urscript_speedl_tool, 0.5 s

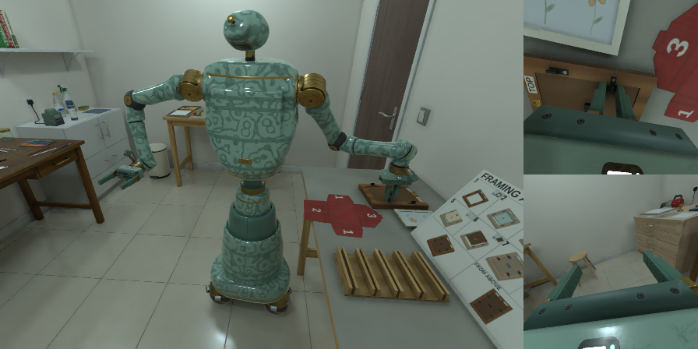R -617 503 894, -32 7 -95, -95 1 32, 110. L 552 534 876, 0 100 0, -100 0 8, 18. Base. Camera 573, 1 45 90, 100 -2 0

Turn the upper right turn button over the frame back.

speedl(in_tool([0.000, 0.000, 0.000, 0.00, 0.00, 0.00]), a=5) # right
rq_move(0) # right
speedl(in_tool([0.004, -0.053, -0.032, 0.00, -0.01, 0.85]), a=5) # left
rq_move(213) # left
set_base([0.000, 0.000, 0.000])
